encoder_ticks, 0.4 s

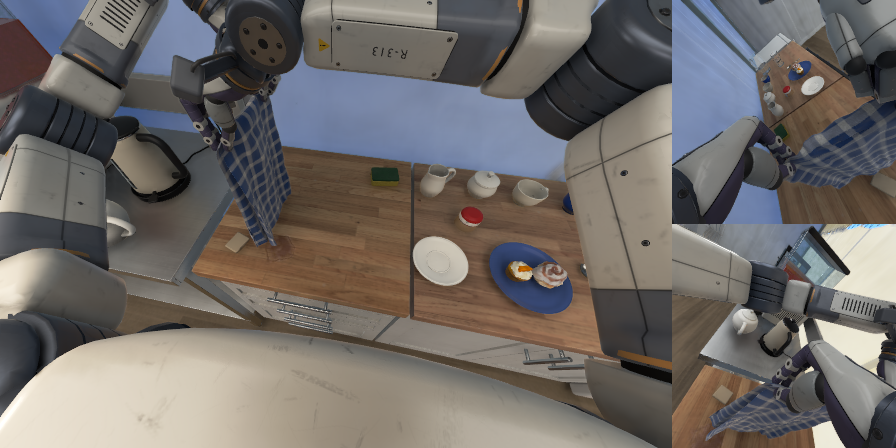R joints 109 -2 -86 90 -88 47 -157, 412 266 352, 5 20 -98, 23 95 20, 1, tips 13 35 125, 24 50 125, 6 52 126, -10 43 56, -22 42 51. L joints 89 43 -58 69 111 -100 -55, 588 255 350, 0 0 -100, -3 100 0, 0, tips 16 -34 125, 24 -49 125, 6 -48 124, -10 -43 56, -22 -42 51. Torso joints 758. Base. Camera 119 13 588, 56 10 -83, 17 -98 0
3288,2029,1064,3074,1044,2578,264,1,13,35,125,24,50,125,6,52,126,-10,43,56,-22,42,51,3063,2541,1384,2828,3308,913,1424,0,16,-34,125,24,-49,125,6,-48,124,-10,-43,56,-22,-42,51,758,0,0,2048

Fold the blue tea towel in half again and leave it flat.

3263,2071,1033,3149,994,2547,302,0,19,70,108,19,34,118,5,35,116,-10,44,55,-21,41,51,3021,2552,1381,2897,3291,960,1457,0,19,-69,108,19,-32,118,5,-36,116,-10,-42,56,-21,-41,52,758,0,0,2048
